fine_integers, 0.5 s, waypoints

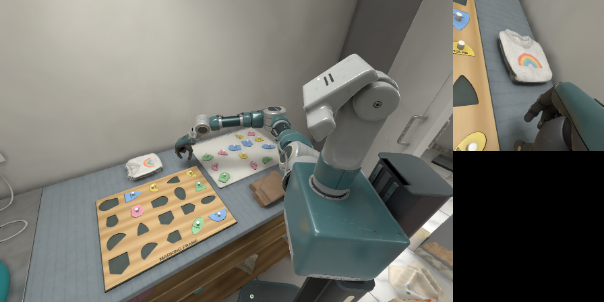R 520 -485 81, -1 -2 -100, 99 -10 -1, 16, tips 15 25 125, 15 68 126, 6 44 74, -10 40 66, -21 39 59. Base. Camera 246 315 735, 6 -80 -60, -100 -9 2
52006,-48517,8105,23267,20969,-302,1604,1480,2499,12476,1546,6845,12564,618,4362,7443,-1010,4012,6631,-2112,3928,5929,0,0,0

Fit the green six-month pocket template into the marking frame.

42466,-59098,5992,20460,23812,-266,1654,1493,2487,12479,1534,6837,12560,613,4369,7461,-1019,3985,6575,-2156,3911,5937,3,0,3
